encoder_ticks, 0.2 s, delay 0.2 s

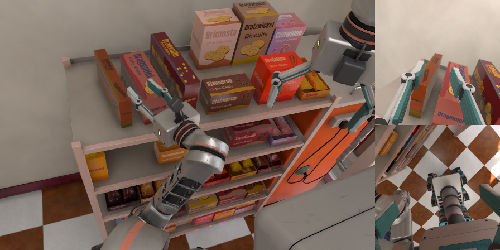R joints 143 -4 -99 60 -87 134 -163, 416 48 595, 0 0 -100, 0 -100 0, 144. L joints 29 7 -19 139 68 129 -27, 490 431 443, 56 83 -8, 83 -56 0, 51. Torso joints 361. Camera -32 196 998, 63 12 -77, 31 -94 11
3672,2008,917,2732,1056,3571,195,144,2381,2126,1829,3632,2825,3516,1737,51,361

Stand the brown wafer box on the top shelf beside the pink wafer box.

3672,2008,917,2733,1056,3570,196,144,2383,2114,1823,3627,2808,3512,1736,51,361
